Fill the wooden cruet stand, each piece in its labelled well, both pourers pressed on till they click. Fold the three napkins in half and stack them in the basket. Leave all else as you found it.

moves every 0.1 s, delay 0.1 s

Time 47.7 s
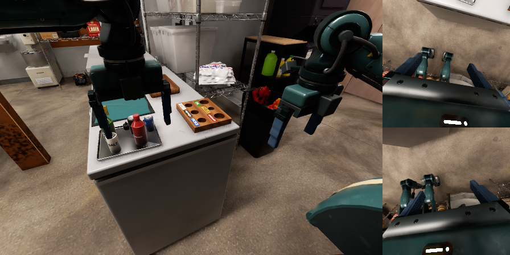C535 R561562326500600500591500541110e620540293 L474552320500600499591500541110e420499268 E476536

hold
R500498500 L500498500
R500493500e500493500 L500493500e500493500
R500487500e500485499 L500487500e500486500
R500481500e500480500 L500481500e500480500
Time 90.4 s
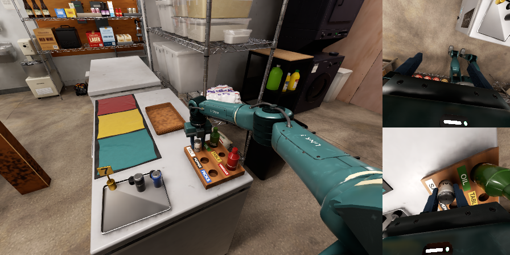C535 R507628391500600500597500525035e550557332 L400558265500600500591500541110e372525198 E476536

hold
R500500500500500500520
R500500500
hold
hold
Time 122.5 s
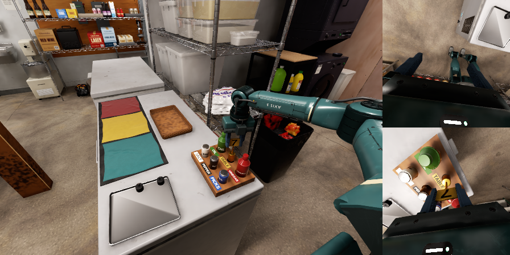C535 R543613376500600500599500511044e594548321 L400559265500600500591500541110e372525198 E476536

R500506500
R500507499
R500507500
R500506500
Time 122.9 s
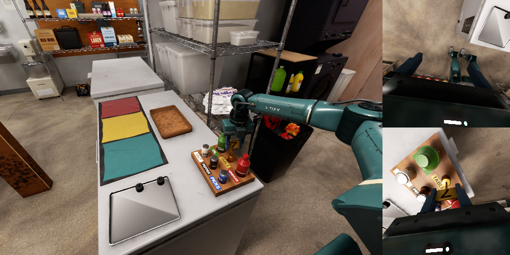C535 R543616376500600500599500511044e593549321 L400559265500600500591500541110e372525198 E476536

R500505500
R500505500
R500504500
R500502500
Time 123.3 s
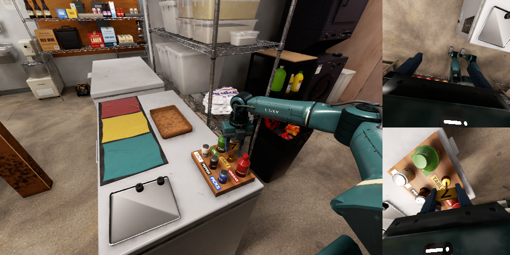C535 R543618376500600500599500511044e593550321 L400559265500600500591500541110e372525198 E476536

R500501500
hold
hold
hold
R500500500500500500518
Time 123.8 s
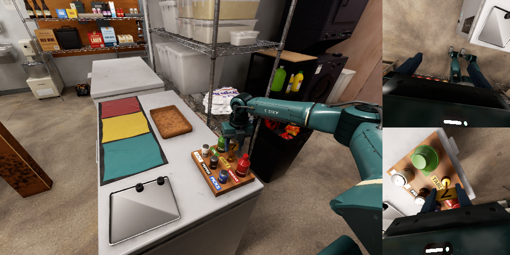C535 R543619376500600500599500511044e593550321 L400559265500600500591500541110e372525198 E476536

hold
hold
hold
hold
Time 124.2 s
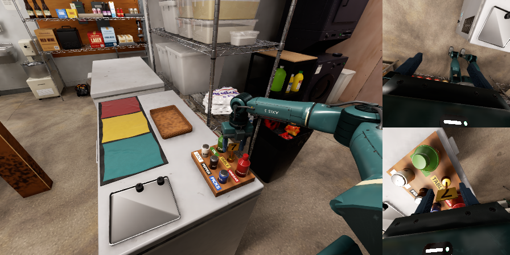C535 R543619376500600500599500511062e593550321 L400559265500600500591500541110e372525198 E476536

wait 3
R500490500
R499479500
R498469500
R495464498
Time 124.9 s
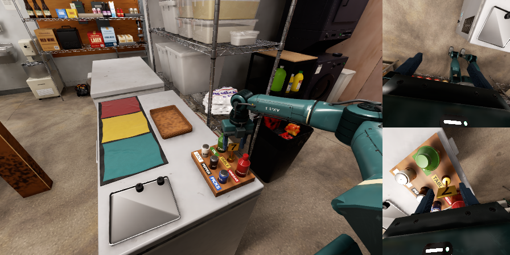C535 R543613376500600500599500511062e594548321 L400559265500600500591500541110e372525198 E476536

R485469495500498500500
R473477491500496500500
R464490488500495500500e486493509
R461499488500495500500e481497511
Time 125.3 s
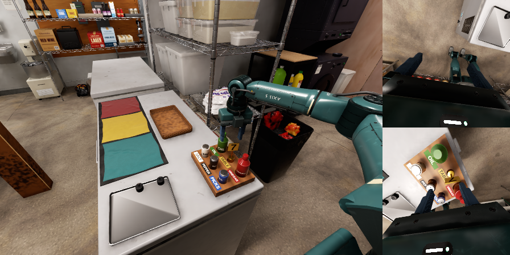C535 R535601374500600501599500515062e590544323 L400559265500600500591500541110e372525198 E476536

R460503487500495500500
R461503487499495500500
R460503487500495500500
R460503487500496500500
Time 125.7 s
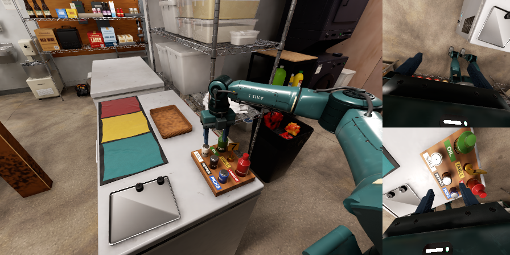C535 R519602368500600500598500522062e581545328 L400559265500600500591500541110e372525198 E476536

R460504487500495501500
R460504487500495501500
R461504487500495500500
R460503487500495500500
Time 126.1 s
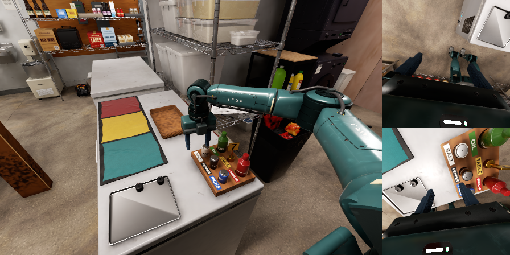C535 R502603362500600500596500529062e569546331 L400559265500600500591500541110e372525198 E476536

R460503487500495500500
R460503487500495500500
R461504487500495500500
R462505487500495501500
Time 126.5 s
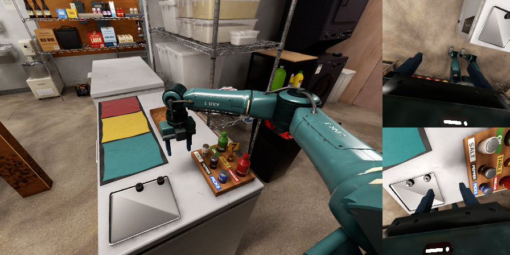C535 R485605356500600500593500536062e555547333 L400559265500600500591500541110e372525198 E476536

R465512488500496501500
R469521490500496500500
R480531494
R490537497
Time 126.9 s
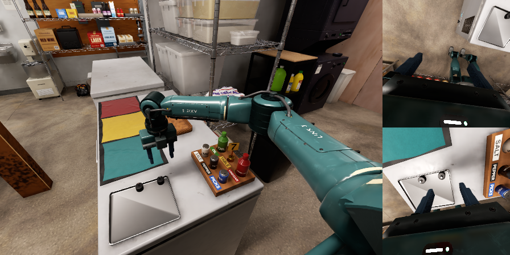C535 R471611352500600500591500541062e543551332 L400559265500600500591500541110e372525198 E476536

R498537499
R500532500
R500524500
R500518500
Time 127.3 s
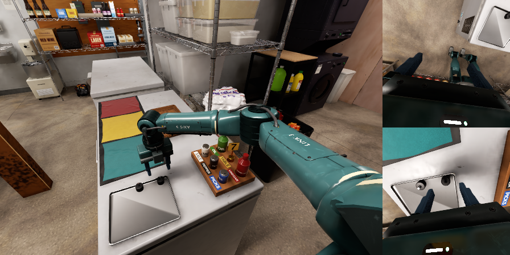C535 R470626351500600500591500541062e541558331 L400559265500600500591500541110e372525198 E476536

R500509500
hold
hold
hold
